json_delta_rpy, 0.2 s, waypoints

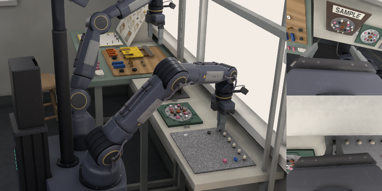R 573 -140 26, 0 0 -100, -5 -100 0, 10. L 492 351 258, 0 0 -100, 0 -100 0, 110. Base. Camera -297 -1476 857, 34 85 -41, 93 -37 1

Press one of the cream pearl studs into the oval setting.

{"right": {"position": {"x": -2.4, "y": 9.7, "z": 25.4}, "rotation": {"roll": 0.0, "pitch": -0.1, "yaw": 0.0}, "grip": 0.00}, "left": {"position": {"x": -0.3, "y": 0.0, "z": 0.2}}, "base": {"forward": 0.2, "left": 0.0, "turn_left": 0.0}}
